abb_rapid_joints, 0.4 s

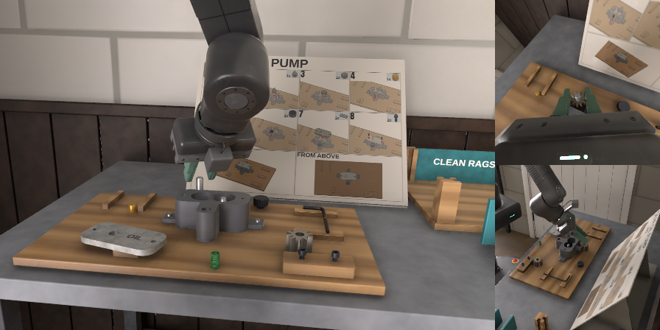R joints 2 44 92 74 30 75, 609 71 82, 52 47 -72, 67 -75 0, 27. Torso joints 471. Camera 33 -207 272, 91 31 -27, 33 -94 3
MoveAbsJ [1.9,43.5,91.8,73.5,30.2,74.6], vmax, fine, tool0;
g_MoveTo 27.0;
Set_torso [471.3];

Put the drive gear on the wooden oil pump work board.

MoveAbsJ [1.9,45.7,91.7,76.6,29.4,70.7], vmax, fine, tool0;
g_MoveTo 0.0;
